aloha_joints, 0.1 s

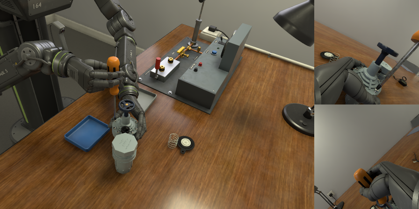R joints 10 30 -5 124 15 -42 104, 571 -210 246, 68 72 -10, 73 -68 4, 11, tips 13 29 103, 20 52 105, 6 53 104, -9 36 47, -18 35 43. L joints 50 -3 -70 57 -1 -12 126, 601 -223 70, 8 -95 -31, -100 -8 -1, 71, tips 11 1 104, 18 -86 105, 3 -79 106, -11 -77 103, -23 -77 90. Torso joints 638. Camera 840 -581 566, -29 69 -67, 87 49 12
[0.867, -0.055, -1.223, 1.000, -0.021, -0.204, 2.203, 0.88, 0.011, 0.001, 0.104, 0.018, -0.086, 0.105, 0.003, -0.079, 0.106, -0.011, -0.077, 0.103, -0.023, -0.077, 0.090, 0.180, 0.530, -0.095, 2.172, 0.256, -0.734, 1.817, 0.14, 0.013, 0.029, 0.103, 0.020, 0.052, 0.105, 0.006, 0.053, 0.104, -0.009, 0.036, 0.047, -0.018, 0.035, 0.043, 0.638]

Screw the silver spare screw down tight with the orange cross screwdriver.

[0.872, -0.053, -1.231, 0.998, -0.008, -0.207, 2.207, 0.69, 0.013, -0.019, 0.105, 0.016, -0.078, 0.107, 0.003, -0.065, 0.104, -0.010, -0.076, 0.103, -0.023, -0.077, 0.090, 0.183, 0.235, -0.099, 2.213, -0.184, -0.913, 1.867, 0.00, 0.014, 0.046, 0.096, 0.018, 0.043, 0.101, 0.005, 0.044, 0.100, -0.009, 0.035, 0.048, -0.018, 0.035, 0.043, 0.638]
